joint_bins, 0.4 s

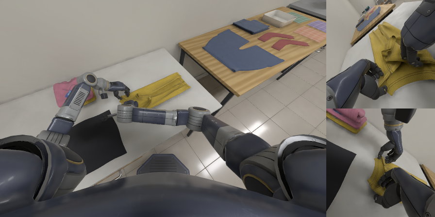R joints -21 49 -70 75 10 -82 72, 406 196 818, 0 0 -100, 96 27 0, 30, tips 15 24 124, 21 69 125, 4 69 125, -13 70 122, -28 71 109. L joints 59 51 -72 74 77 -68 -52, 532 263 820, 1 -1 -100, -58 82 -1, 29, tips 15 -24 124, 21 -69 125, 4 -69 125, -12 -69 122, -28 -72 109. Torso joints 569. Base. Head 0 60. Camera 100 2 1413, 50 0 -87, 0 -100 0

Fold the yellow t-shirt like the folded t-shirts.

127 127 129 125 128 130 129 79 128 128 128 128 128 128 128 128 128 128 128 128 128 128 128 128 127 128 127 128 129 127 79 128 128 128 128 128 128 128 128 128 128 128 128 128 128 128 128 128 128 128 128 128
